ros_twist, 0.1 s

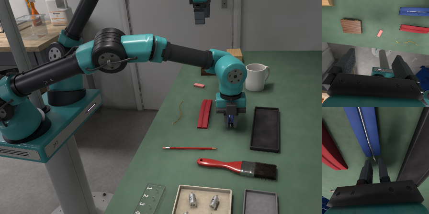R 817 -39 875, 0 0 -100, 99 16 0, 18. L 664 297 1147, 0 0 -100, 0 -100 0, 94. Camera 914 -922 1457, -32 81 -50, 95 31 -11

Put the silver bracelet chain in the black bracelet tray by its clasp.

right_twist: {linear: {x: 0.002, y: -0.004, z: -0.033}, angular: {x: 0.00, y: 0.00, z: 0.00}}
right_gripper: {position: 0.018}
left_twist: {linear: {x: 0.000, y: 0.000, z: 0.000}, angular: {x: 0.00, y: 0.00, z: 0.00}}
left_gripper: {position: 0.094}
